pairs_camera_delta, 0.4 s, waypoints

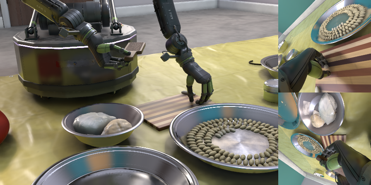R -39 -108 1060, 95 11 -29, 0 94 35, 7, tips 16 32 125, 22 54 125, 5 53 125, -13 54 122, -27 55 109. L 216 27 1236, 3 94 35, -78 -19 59, 23, tips 13 -22 126, 21 -60 126, 4 -60 126, -13 -61 122, -28 -63 109. Camera 490, -3 -94 -35

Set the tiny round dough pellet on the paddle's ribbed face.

R: position x=+0 y=+0 z=+0 rotation rx=+0.2 ry=+0.0 rz=+0.1 grip=-7 thumb thumb_x=-1 thumb_y=+19 thumb_z=-6 index index_x=-1 index_y=-8 index_z=-3 middle middle_x=+0 middle_y=-9 middle_z=-5 ring ring_x=+1 ring_y=-2 ring_z=-1 little little_x=+0 little_y=+0 little_z=+0 | L: position x=+0 y=+0 z=+3 rotation rx=-0.2 ry=+0.2 rz=-0.8 grip=-18 thumb thumb_x=+2 thumb_y=-13 thumb_z=-2 index index_x=+0 index_y=+2 index_z=-1 middle middle_x=+0 middle_y=+2 middle_z=+0 ring ring_x=+0 ring_y=+2 ring_z=+0 little little_x=+0 little_y=+2 little_z=+0
